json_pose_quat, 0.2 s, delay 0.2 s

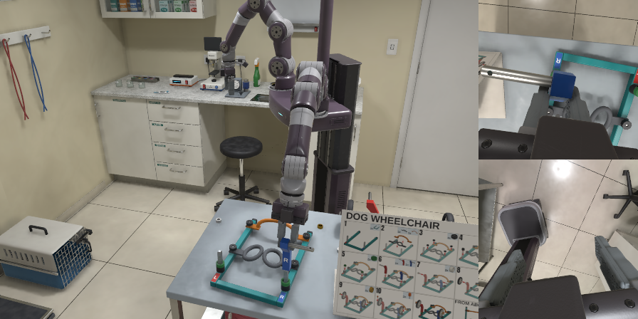R 278 -387 334, 0 0 -100, 0 -100 0, 94. L 341 716 192, 14 22 -97, 82 -58 -1, 25. Base. Camera 653 1548 898, -19 -88 -44, -97 22 -2
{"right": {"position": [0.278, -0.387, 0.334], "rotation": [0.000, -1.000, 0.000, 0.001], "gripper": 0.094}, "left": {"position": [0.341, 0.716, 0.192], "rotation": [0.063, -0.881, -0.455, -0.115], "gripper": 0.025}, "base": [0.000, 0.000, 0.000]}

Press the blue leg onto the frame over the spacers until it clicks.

{"right": {"position": [0.278, -0.388, 0.334], "rotation": [0.000, -1.000, 0.000, 0.000]}, "left": {"position": [0.339, 0.714, 0.160], "rotation": [0.061, -0.881, -0.455, -0.111], "gripper": 0.000}}
